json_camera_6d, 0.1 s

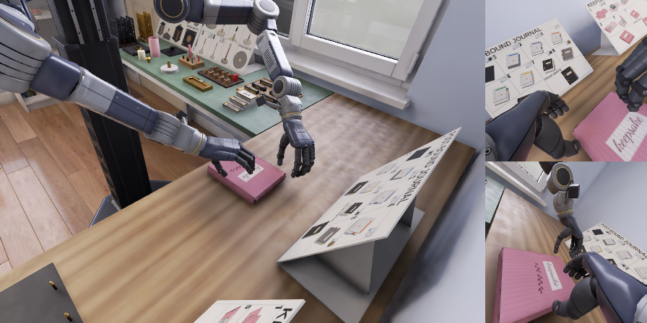R -18 20 767, 31 70 65, 94 -32 -10, 57, tips 16 11 125, 21 83 125, 4 83 125, -12 83 121, -28 85 109. L 133 17 801, -18 90 39, -46 -43 77, 58, tips 16 -10 124, 21 -83 125, 4 -83 125, -12 -83 122, -27 -86 109. Base. Camera 1324, 5 -76 -64
{"right": {"position": [-0.018, 0.020, 0.767], "rotation": [-0.138, -0.642, 0.754, 0.941, -0.324, -0.103], "gripper": 0.057, "thumb": [0.016, 0.011, 0.125], "index": [0.021, 0.083, 0.125], "middle": [0.004, 0.083, 0.125], "ring": [-0.012, 0.083, 0.121], "little": [-0.028, 0.085, 0.109]}, "left": {"position": [0.133, 0.017, 0.801], "rotation": [-0.867, 0.040, -0.497, -0.464, -0.432, 0.774], "gripper": 0.058, "thumb": [0.016, -0.010, 0.124], "index": [0.021, -0.083, 0.125], "middle": [0.004, -0.083, 0.125], "ring": [-0.012, -0.083, 0.122], "little": [-0.027, -0.086, 0.109]}, "base": [0.000, 0.000, 0.000]}

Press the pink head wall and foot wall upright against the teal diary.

{"right": {"position": [-0.037, 0.000, 0.781], "rotation": [-0.052, -0.647, 0.760, 0.923, -0.322, -0.211], "gripper": 0.057, "thumb": [0.015, 0.011, 0.125], "index": [0.021, 0.083, 0.125], "middle": [0.004, 0.083, 0.126], "ring": [-0.012, 0.084, 0.121], "little": [-0.027, 0.085, 0.109]}, "left": {"position": [0.129, 0.019, 0.791], "rotation": [-0.858, 0.105, -0.503, -0.474, -0.540, 0.695], "gripper": 0.058, "thumb": [0.015, -0.010, 0.124], "index": [0.021, -0.083, 0.125], "middle": [0.004, -0.083, 0.125], "ring": [-0.012, -0.084, 0.122], "little": [-0.028, -0.086, 0.109]}, "base": [0.000, 0.000, 0.000]}
